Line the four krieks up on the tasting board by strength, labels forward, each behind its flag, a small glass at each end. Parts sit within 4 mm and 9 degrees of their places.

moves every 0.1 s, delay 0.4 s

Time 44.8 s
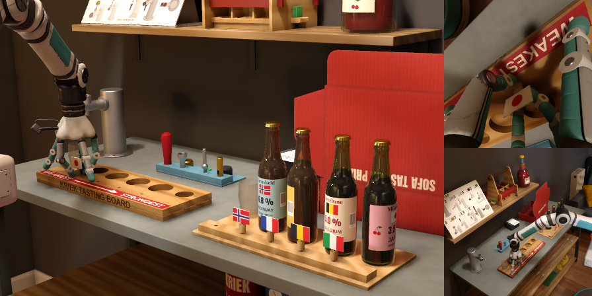C514 R401618665500600500566500575019t500483646i599468641m510515646r490515646l396466637e390505577

R518474481502499499500
R528482470505498499500
R535489462507498498500l498499498
R539493459508498497500
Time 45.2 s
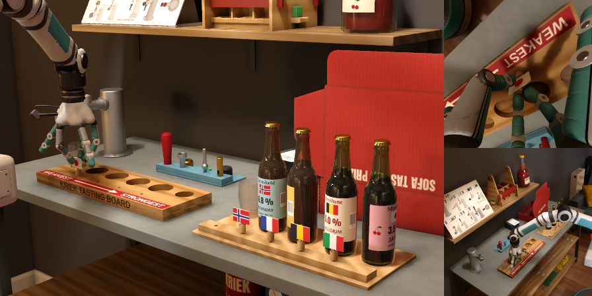C514 R402607664500600501566500575021t500482646i608465633m511515646r489515646l392465634e390499574

R539496458509497496500
R539497458509497495500l499500499
R539498458507497494500
R540498458506497494500
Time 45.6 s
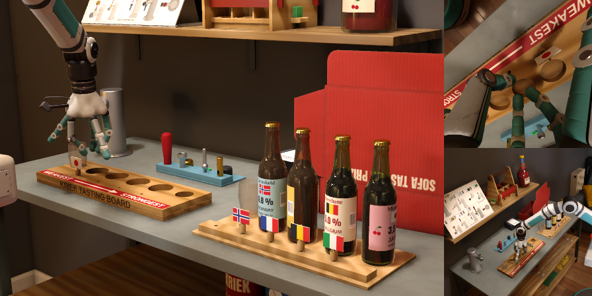C514 R414600652502600509564492576022t500481646i612464630m511516646r489516646l389464631e394485564

R540498459506496494500l498500498
R539498458505496494500l498499498
R539498458502497494500
R539498459500497494500
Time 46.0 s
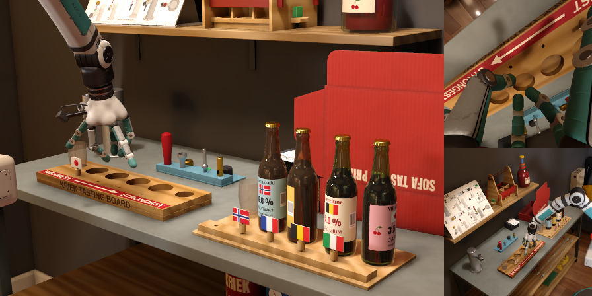C514 R431599635508597521560478577022t500481646i613464630m511516646r489516646l389464631e399473551

R539498459498497495500l499500499
R539498459497497495500
R540498459497497496500
R539498458496497496500
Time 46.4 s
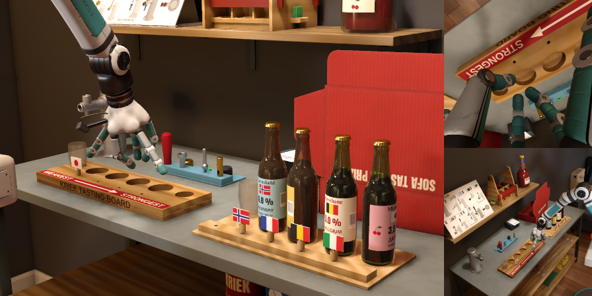C514 R449599618515595527553469579022t500481646i613464630m511516646r489516646l388463630e404467540

R539498458496498496500l498499498
R538498459496498496500
R539498459496497496500
R539498458496497496500l499500499
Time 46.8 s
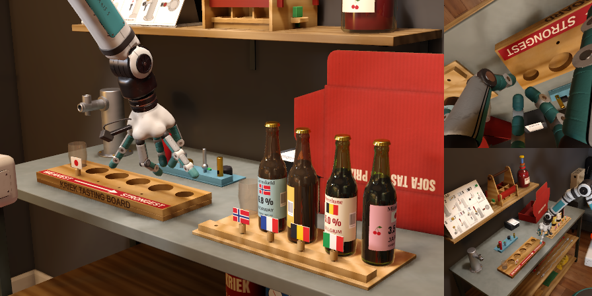C514 R466598602519595525547469582022t500481646i613464630m511516646r489516646l389464631e409464533

R538498458496497497500
R538498459496497497500
R538498459495497498500
R538499458495497499500l498499498
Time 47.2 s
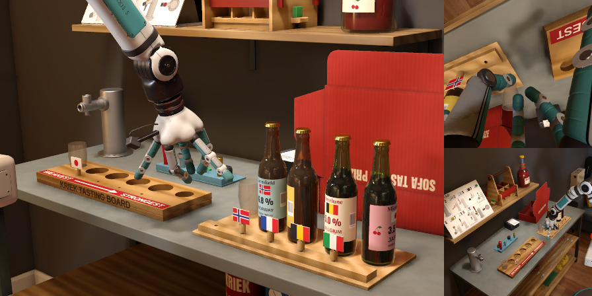C514 R483598584524595521542471586022t500481646i613464630m511516646r489516646l387463629e415464527

R539498458495497500500
R538498458495497502500
R538498458495497503500l499500499
R539498459496497504500
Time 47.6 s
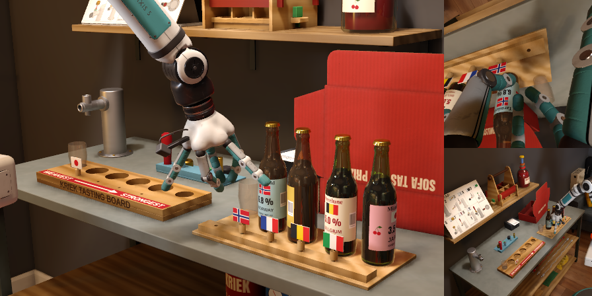C514 R500597567526595516537475590022t500481646i613464630m511516646r489516646l389464631e421465521

R539498459497496504500
R538499459498497505500
R539500460499497505500
R540502463500498504500
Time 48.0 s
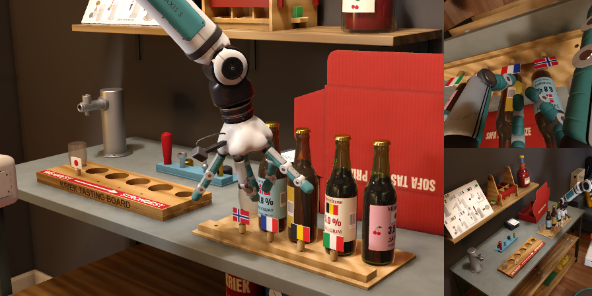C514 R517597549522597511533482593022t500481646i613464630m511516646r489516646l387463629e430469516

R538508471500498503500
R533513480500499503500
R524516491
R515515498
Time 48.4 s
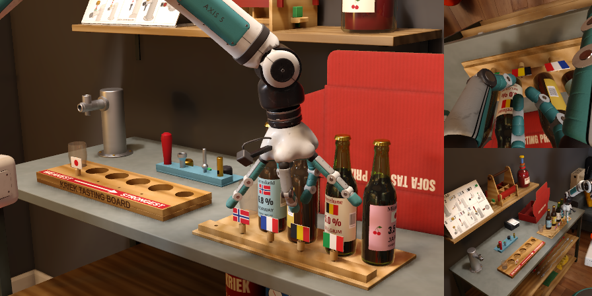C514 R534597533513599510529487595022t500481646i613464630m511516646r489516646l387464629e441477510

R506509501
R501502501
hold
hold
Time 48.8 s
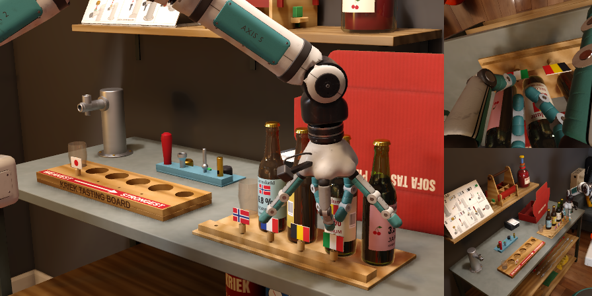C514 R547603526509599510528488595022t500481646i613464630m511516646r489516646l387464629e453490506

hold
hold
R498499500
R497499501
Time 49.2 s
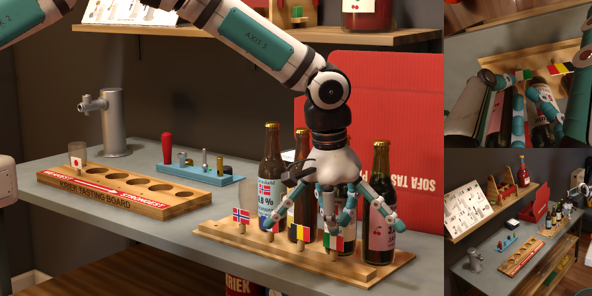C514 R548605526510599510529488595022t500481646i613464630m511516646r489516646l387464629e454492507

hold
hold
hold
R498506500
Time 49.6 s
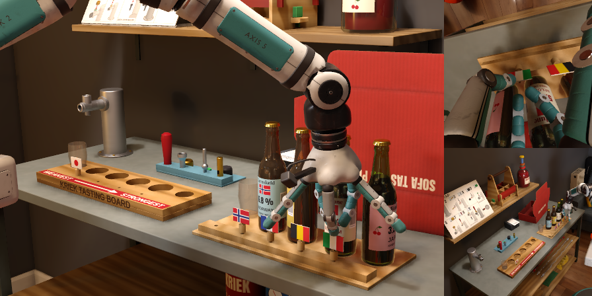C514 R548605526510599510529488595022t500481646i613464630m511516646r489516646l387464629e454492507

R498515501
R498522501
R499524500t500501500m499499500r501499500
R499522500t500504500m497496500r502496500
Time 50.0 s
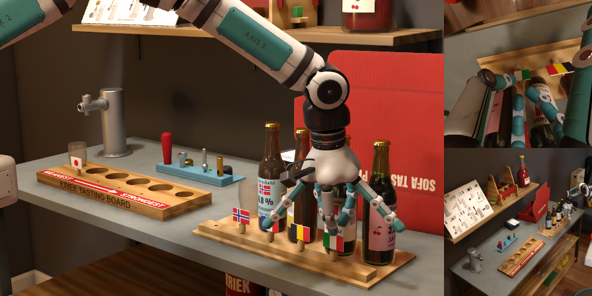C514 R548605526510599510529488595022t500481646i613464630m511516646r489516646l387464629e454492507

R499516500
R499508500t500505500m497496500r503496500
Rt500505500m497496500r503496500
Rm497496500r503496500
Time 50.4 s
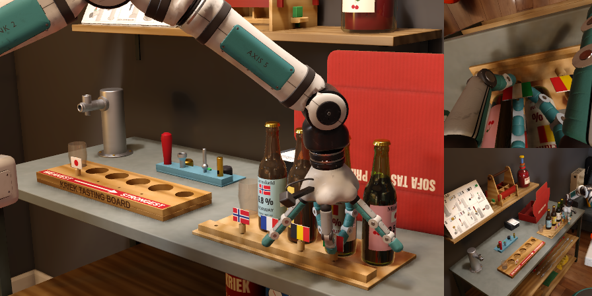C514 R547615527510599510529488595021t500482646i613464630m511515646r489515646l387464629e457496507

Rt500501500m499499500r501499500
Rt500504497i499500500m498497497r503496497l502500502
Rt500509495i497501503m496494495r505494495l505501505
R499497499t500511493i494502505m494492494r506492494l506502505
